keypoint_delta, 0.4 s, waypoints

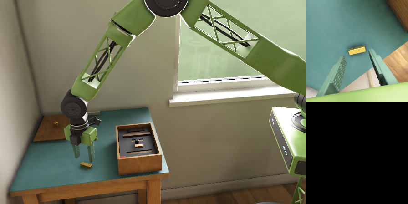R -268 636 774, 0 100 0, 93 0 -37, 56. Base. Camera 681, 0 45 89, 100 0 0

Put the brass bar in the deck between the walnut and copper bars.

R501536501499500499499500499 B500500500
